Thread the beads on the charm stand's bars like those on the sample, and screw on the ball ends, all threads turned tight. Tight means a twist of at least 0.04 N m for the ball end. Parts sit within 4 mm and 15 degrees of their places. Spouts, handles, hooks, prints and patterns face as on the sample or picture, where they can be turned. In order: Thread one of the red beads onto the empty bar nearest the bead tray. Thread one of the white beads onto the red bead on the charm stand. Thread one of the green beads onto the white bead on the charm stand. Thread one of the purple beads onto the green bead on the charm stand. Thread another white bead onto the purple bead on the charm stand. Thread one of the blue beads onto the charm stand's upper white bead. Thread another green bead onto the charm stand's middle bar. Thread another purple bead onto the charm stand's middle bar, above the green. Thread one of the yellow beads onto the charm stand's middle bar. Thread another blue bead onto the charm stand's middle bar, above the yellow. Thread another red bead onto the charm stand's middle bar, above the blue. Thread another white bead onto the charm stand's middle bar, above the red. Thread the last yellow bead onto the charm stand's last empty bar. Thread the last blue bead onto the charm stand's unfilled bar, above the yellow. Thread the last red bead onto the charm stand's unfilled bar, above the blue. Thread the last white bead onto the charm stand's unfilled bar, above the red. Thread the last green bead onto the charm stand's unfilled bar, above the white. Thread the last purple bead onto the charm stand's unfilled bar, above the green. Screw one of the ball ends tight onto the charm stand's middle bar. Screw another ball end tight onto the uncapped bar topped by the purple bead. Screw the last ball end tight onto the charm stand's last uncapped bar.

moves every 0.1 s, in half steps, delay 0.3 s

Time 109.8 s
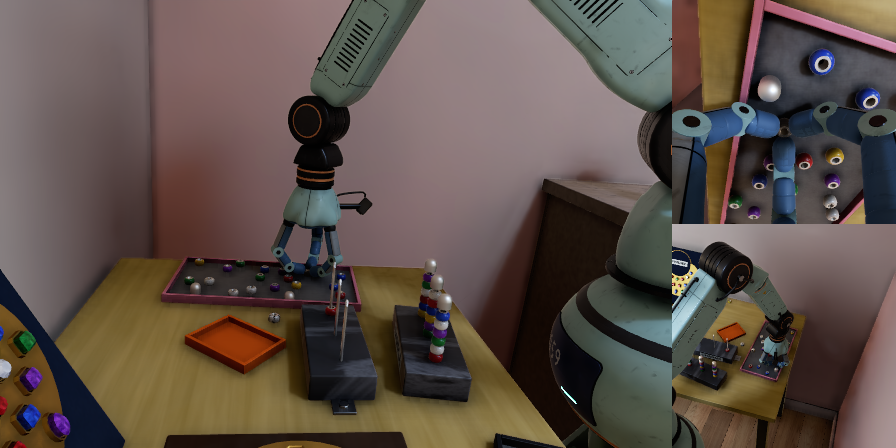C516 R495579438500600500481500402010t500488633i511506633m488507633e540446415

hold
Rt500501498
hold
hold
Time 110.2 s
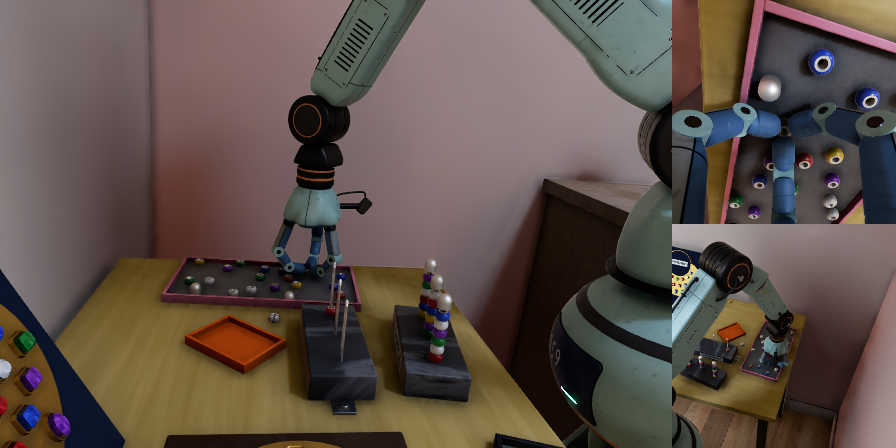C516 R495579438500600500481500402010t500488633i511506633m488507633e540446415

R501482494
R504464485500502500500
R508448465500506500500
R512438446500508500500
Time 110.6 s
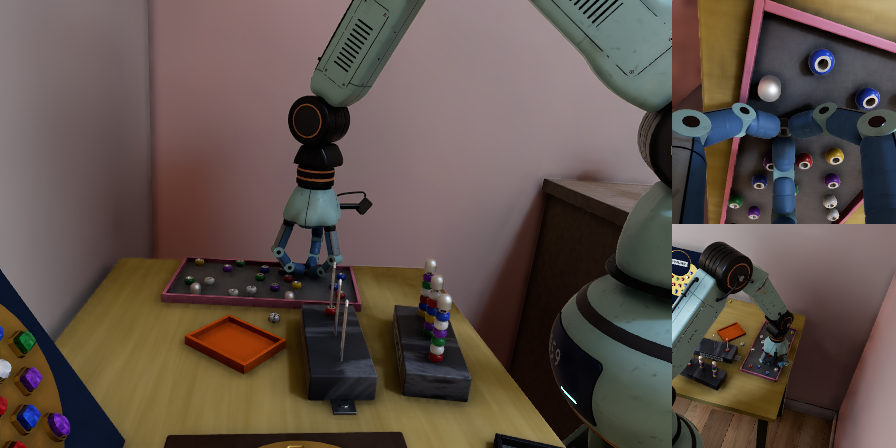C516 R495578437500600500481500402010t500488633i511506632m488507633e541445415

R515434435502510500500
R516436432500512498500
R516438428500512498500
R515440426500510498500
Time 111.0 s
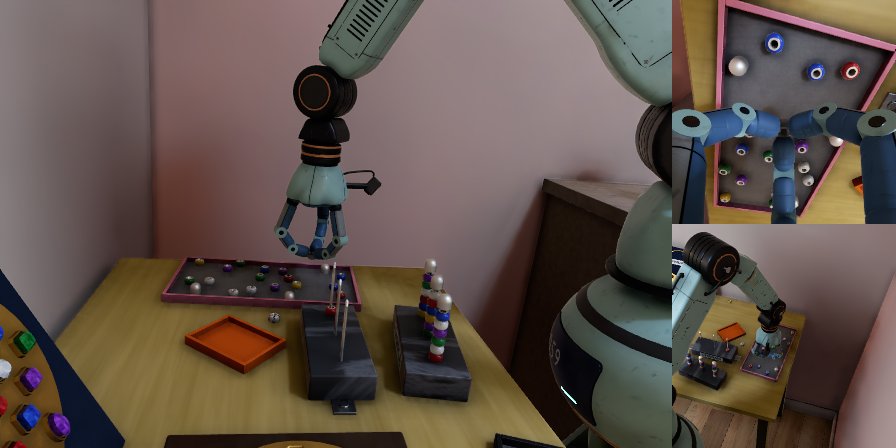C516 R497565427499600501475500403010t500488632i511506632m488507633e549435407

R517448424498512500500
R519458419498512500500
R519474415500510498500
R518492420500510498500t500501500i499498499m503499498
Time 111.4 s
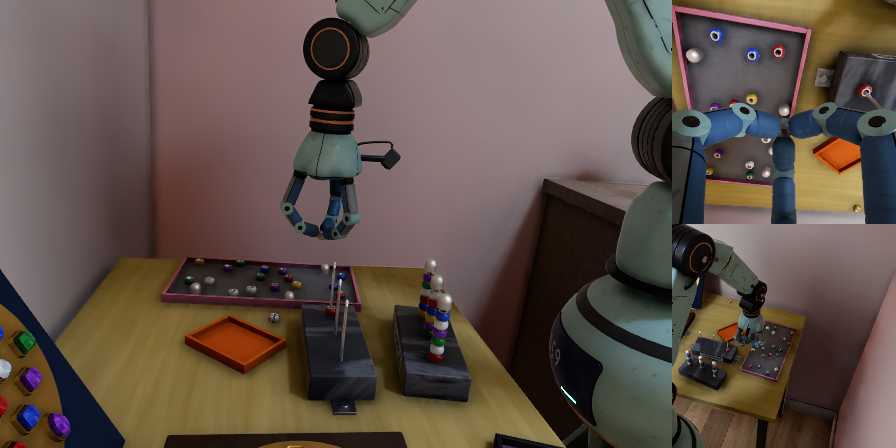C516 R501552411500600500467500406010t500488632i511506632m488507633e559427398

R513508441498508500500
R508514467498504500500
R503510487
R501504496
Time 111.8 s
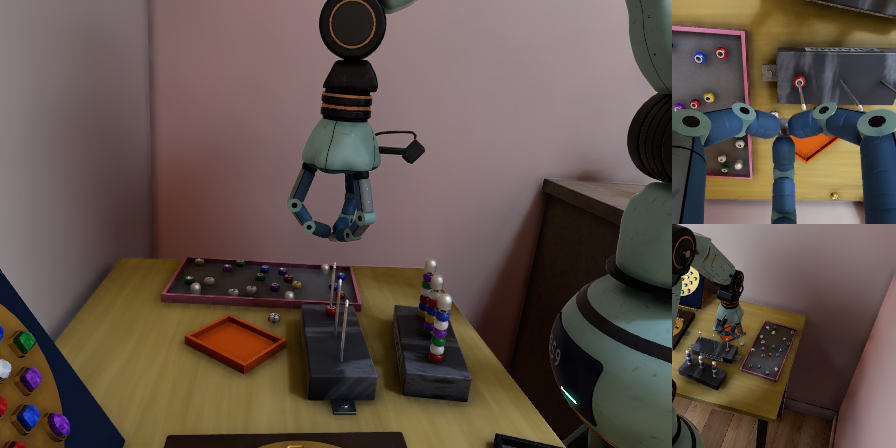C516 R505549394500600501460501408010t500488633i511506633m489507632e564424392

hold
R500500500
hold
R500510500
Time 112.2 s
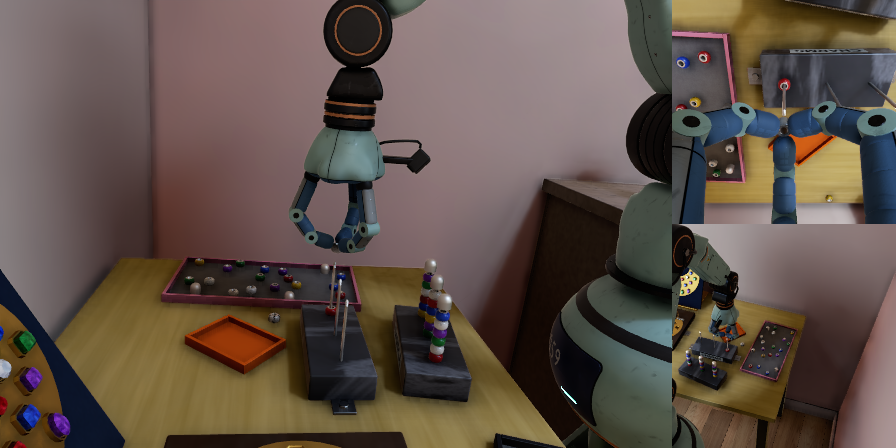C516 R505551392500600500459500409010t500487633i511505633m489507632e564424392

R500520500
R500522500
R500520500
R500526500
R500536500t500502499i498500500m501498499
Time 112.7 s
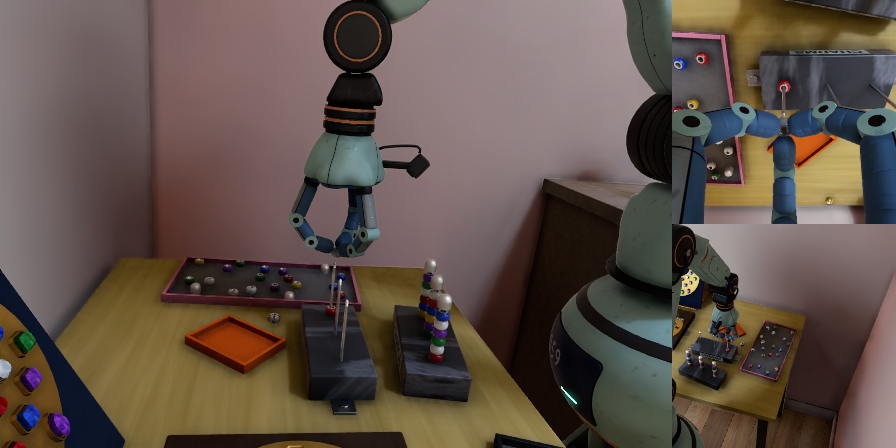C516 R505554392500600500459500409010t500487633i511505633m489507632e561426392

R502552500
R502560500
R500550500
R500530500t500501499
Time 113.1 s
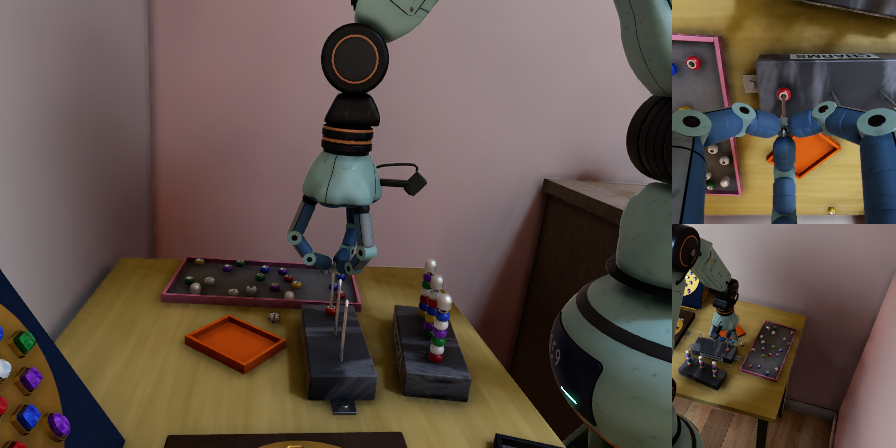C516 R505560392500600500459500409010t500488633i511506633m488507632e555429392

R502514500i500500499m501500500
R502504500t500499500i501500500m499501500
Rt500496500i503502500m497502500
Rt500495500i505503500m496503500
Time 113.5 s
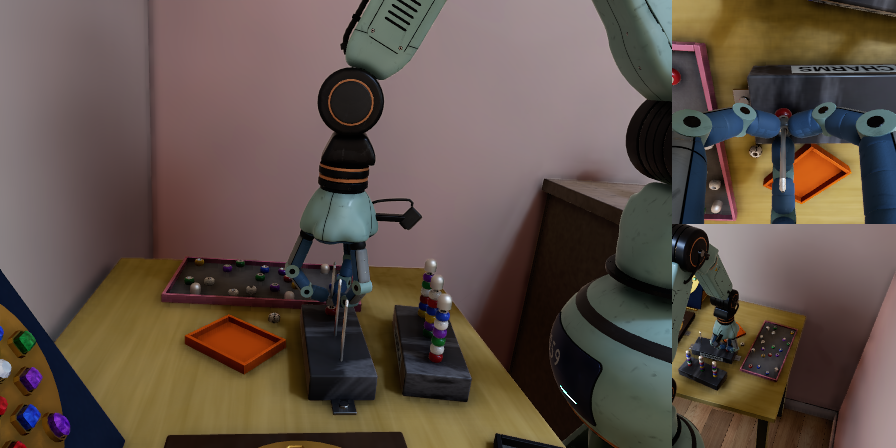C516 R505570392500600500459500409010t500488633i511506633m488506633e550433392

Rt500495500m498502500
Rm499501500
Rt500499500
hold
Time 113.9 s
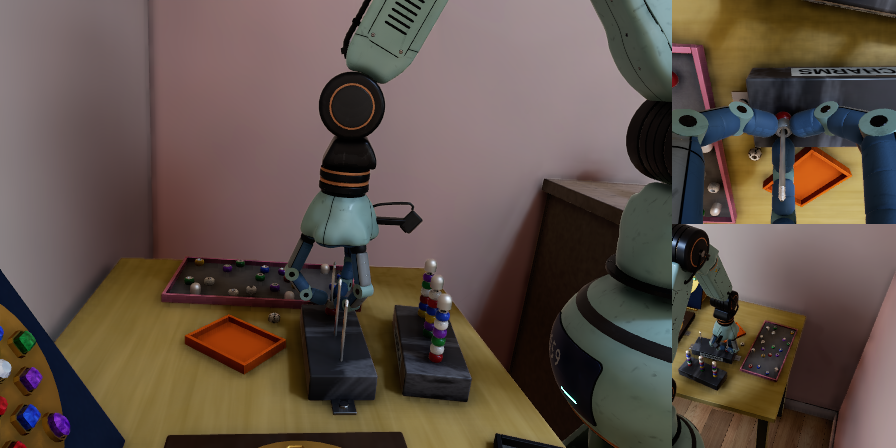C516 R505570392500600500459500409017t500484633i514508633m485508633e550433392

hold
R500478500
R500452500
R500428500
R496416501
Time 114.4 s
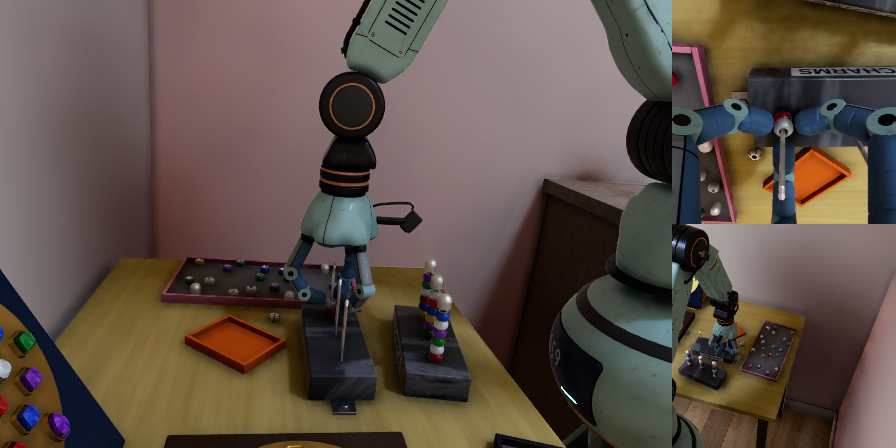C516 R505568392500600500459500409020t500482633i516509633m485509633e551432392

R483432508500498498500
R467458518500492498500
R440484531500486500500
R420504542500482500500
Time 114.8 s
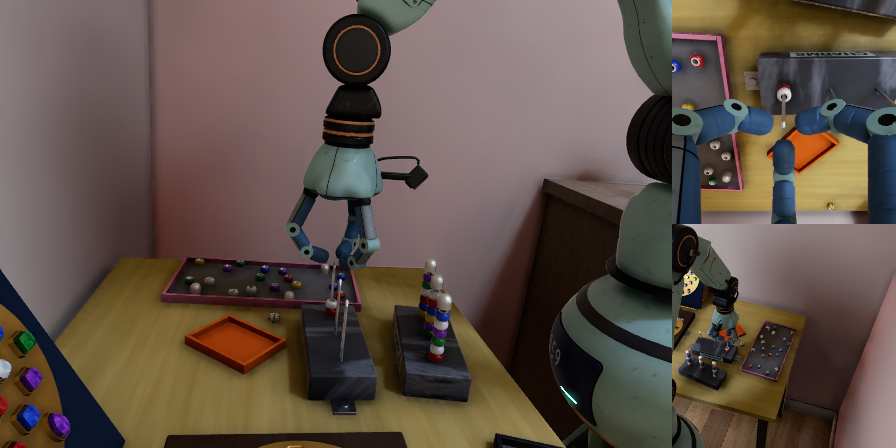C516 R504552393500600500460500408020t500482633i516509633m485509633e561425392

R409518549500478500500
R409526551500476500500
R411536548500476502500
R411542548500476502500
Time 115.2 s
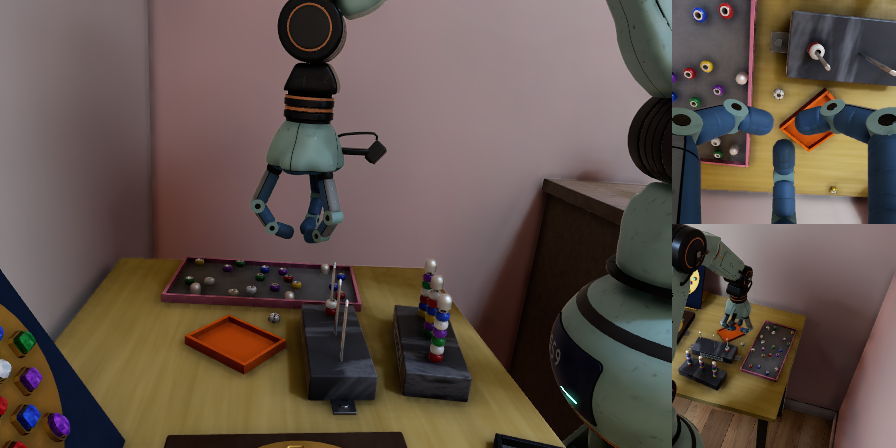C516 R488552401501600500473500404020t500482633i516509633m485509633e552431395

R414548545500478502500
R416554545500478502500
R418556545500478502500
R424552541500480502500
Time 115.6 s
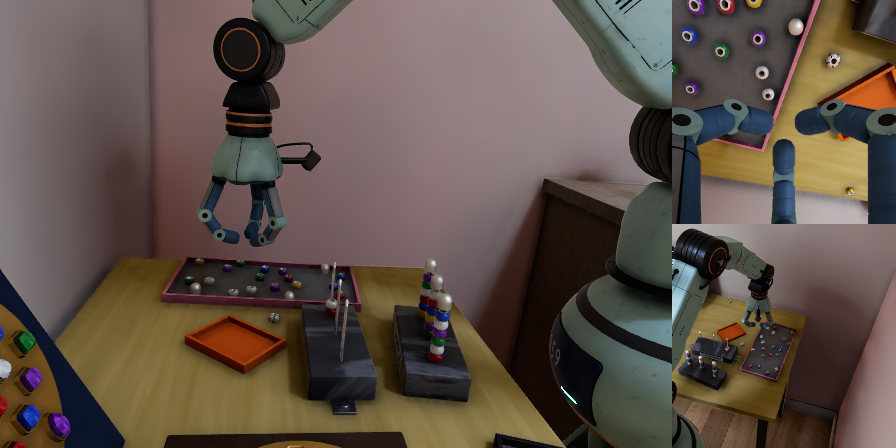C516 R469560412501600499490499400020t500482633i516509633m485509633e537446401

R444546530502484501500
R465536519502490501500
R483518508
R495506503500498502500
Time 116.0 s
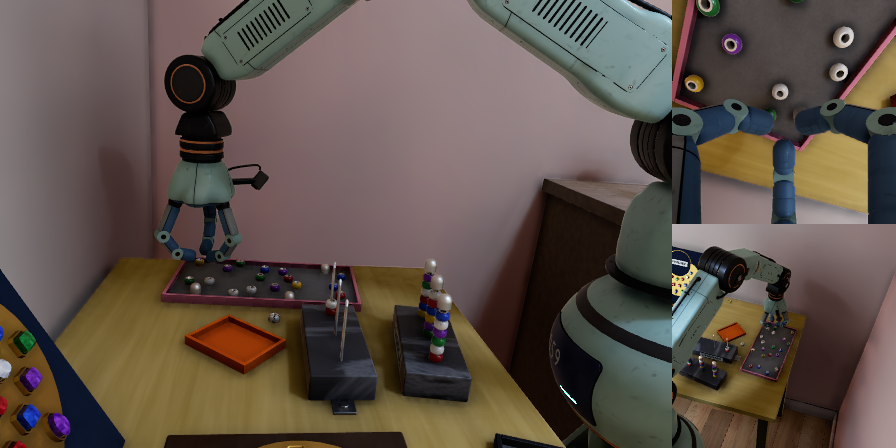C516 R453571420501600500505500400020t500482633i516509633m485509633e525464406

hold
hold
R499510494
R496522491
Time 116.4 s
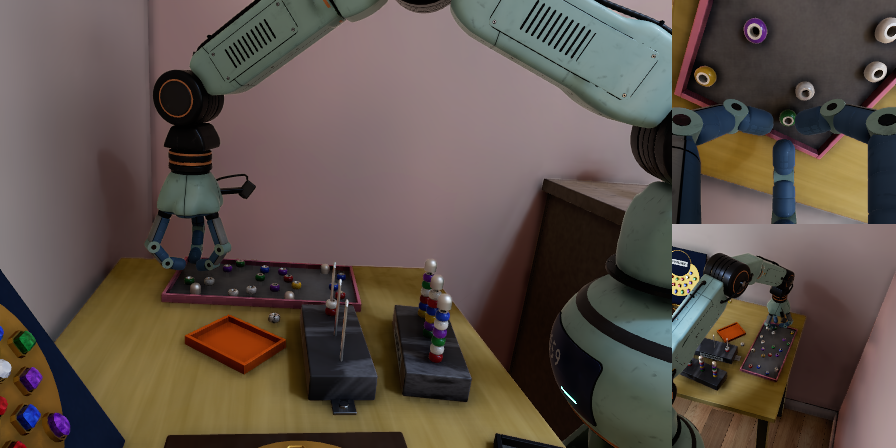C516 R451574422501600500508500400020t500482633i516509633m485509633e523467407

R496526493
R499522496
hold
R500504500
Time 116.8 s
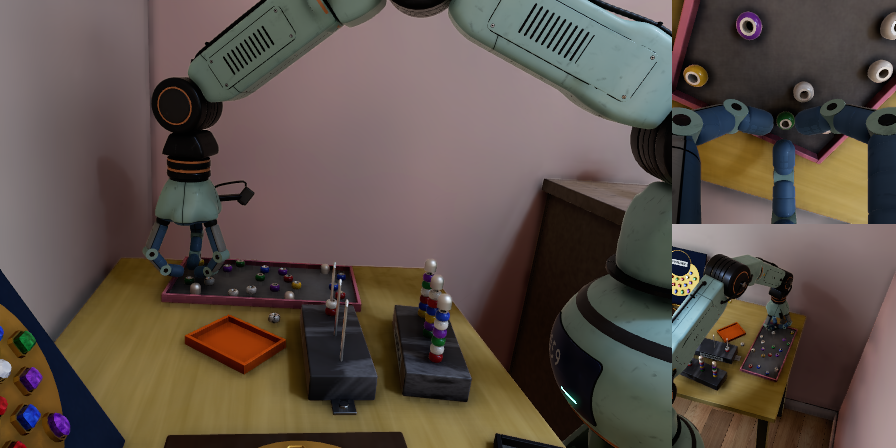C516 R450577420500600500508500400020t500482633i516509633m485509633e522469406

hold
Rt500506500i495497500m504498501
hold
hold
Rt500505500i495497500m504497500
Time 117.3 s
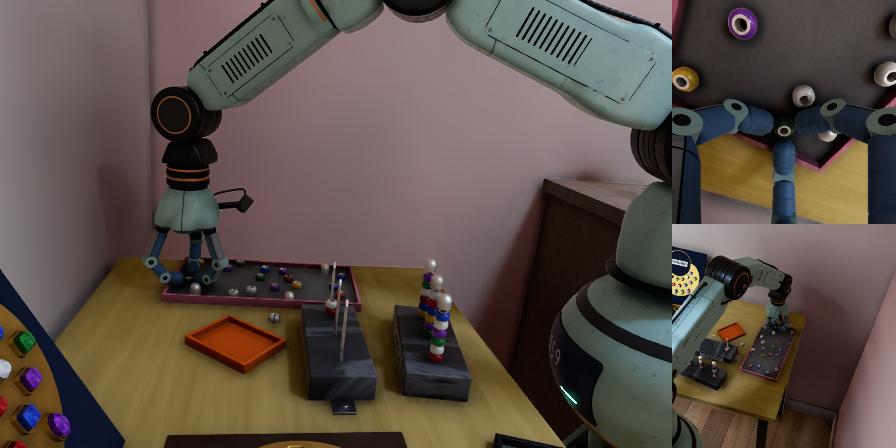C516 R450579420500600500508500400019t500482633i516509633m485509632e522470406

R500500500t500501499i498499499m501499499
Ri498499498m502499498
hold
hold
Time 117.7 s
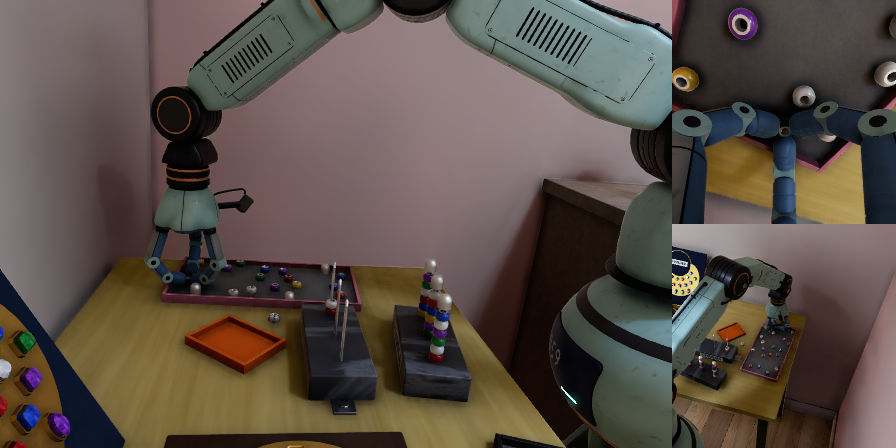C516 R450579420500600500508500400010t500488634i511507634m489507634e522470406

hold
R507482496500502500500
R517464492500506500500
R538452480500510500500
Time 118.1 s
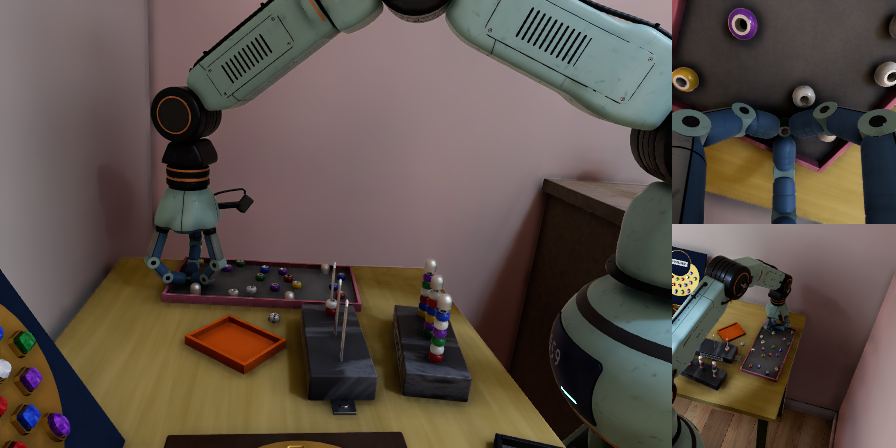C516 R450579420500600500508500400010t500488633i511506633m489507633e522470406

R558444469500516500500
R570442465500520500500
R572442464500520500500
R572444464500520498500
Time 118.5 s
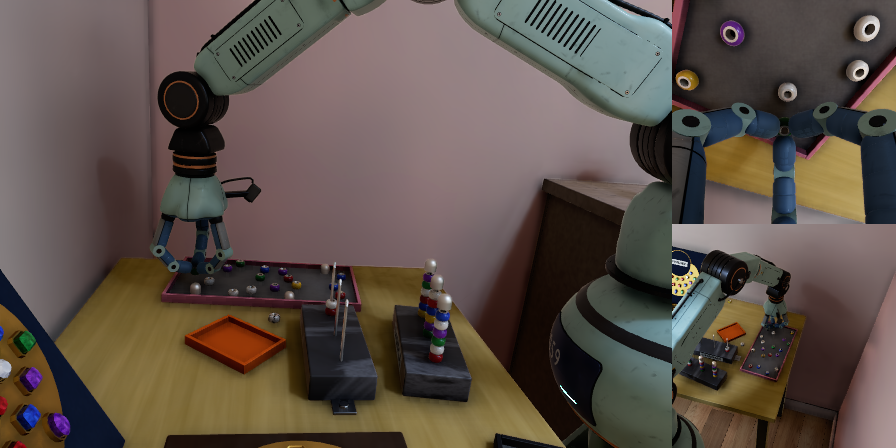C516 R456571417500600500502500400010t500488633i511506633m489507632e528457403

R573446462500520498500
R575450461500520498500
R579454460500520498500
R581464460498522499500
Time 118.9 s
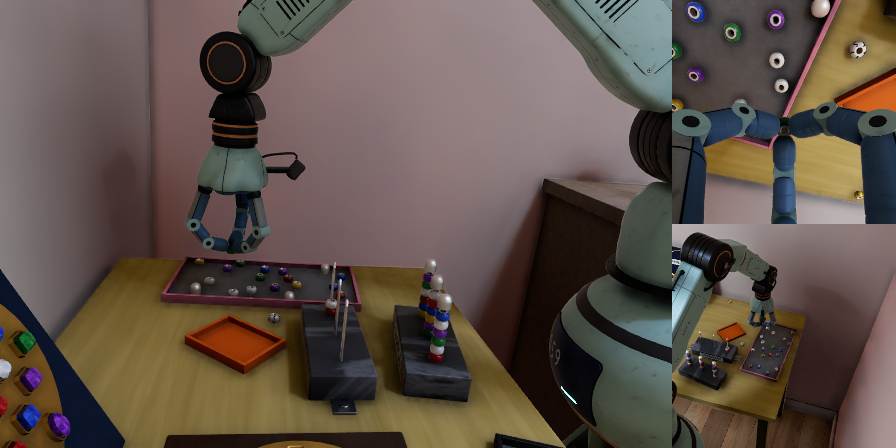C516 R472559409499600500486500401010t500488633i511506633m489507632e541440399

R582474457498522499500
R582486457500520498500
R578498458500518498500
R557508472500512498500
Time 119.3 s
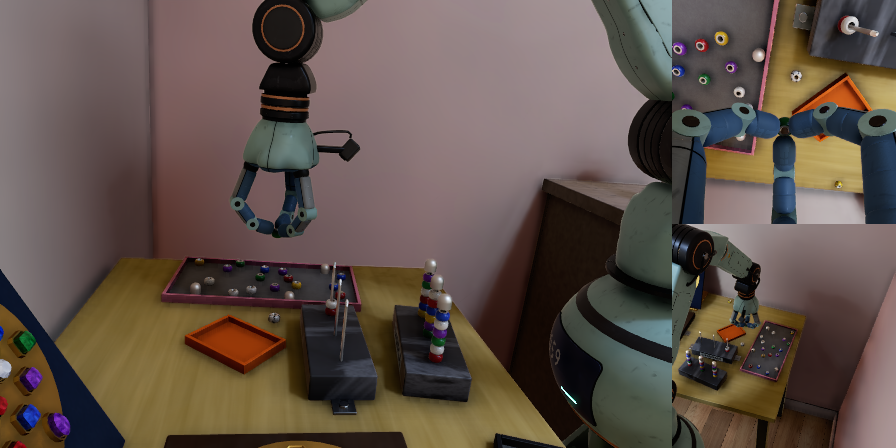C516 R490550400499600500471500404010t500488633i511506633m489507632e556429394

R533514484500506498500
R515512492500504498500
hold
R500500500500500500500
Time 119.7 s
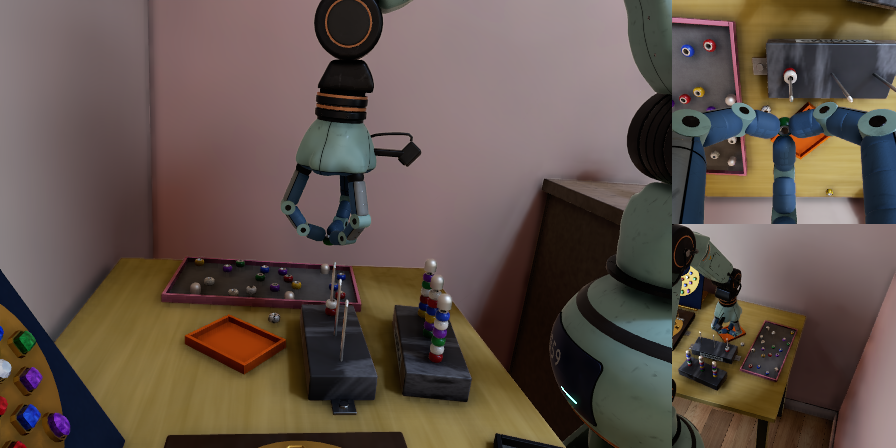C516 R504550393500600500460500408010t500488633i511506633m489507632e564424392

hold
hold
R500508500
R500518502
R500520502
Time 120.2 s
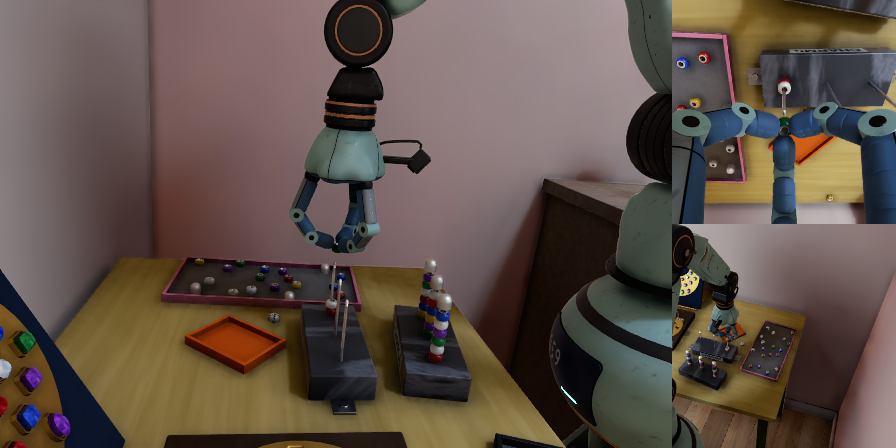C516 R505551392500600500459500409010t500488633i511506633m489507632e564424392

R498518500
R500522500
R500528500
R500542500m502498499
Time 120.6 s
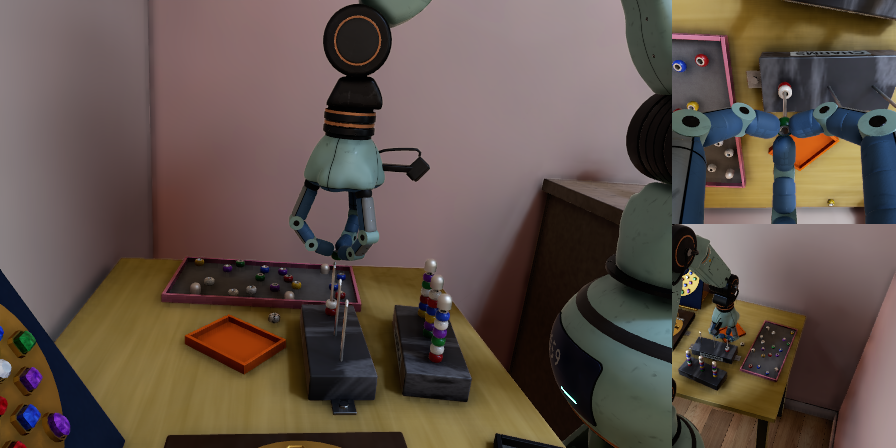C516 R505555392500600500459500409010t500488633i511506633m489507632e561426392

R500552500
R502544500
R502528500i499499499m501499499
R502512500i500499500m501500500
